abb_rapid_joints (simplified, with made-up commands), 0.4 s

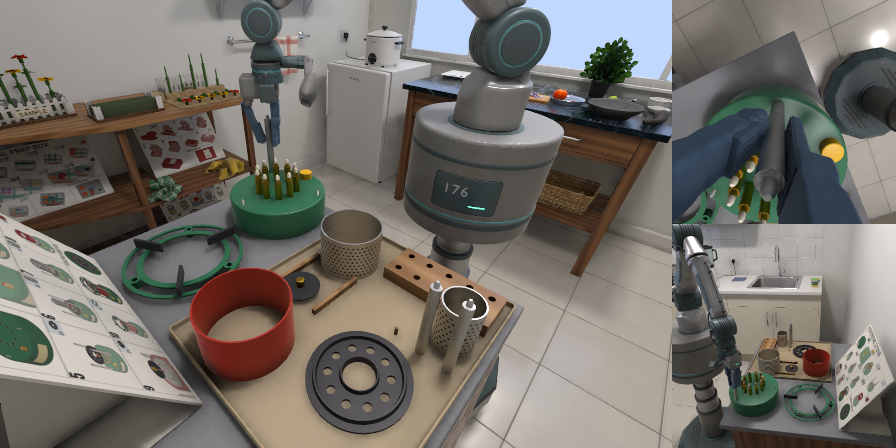R joints 63 35 111 0 35 -95, 261 -459 156, 0 0 -100, -52 85 0, 15. Torso joints 272. Base. Camera 917 19 454, -75 -35 -56, -43 90 2
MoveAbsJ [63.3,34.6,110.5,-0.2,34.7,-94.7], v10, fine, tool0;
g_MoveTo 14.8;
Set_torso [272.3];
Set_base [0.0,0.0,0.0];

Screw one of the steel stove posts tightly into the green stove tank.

MoveAbsJ [63.1,34.6,110.6,-0.2,34.6,-83.1], v10, fine, tool0;
g_MoveTo 8.6;
Set_base [0.0,-0.1,0.0];
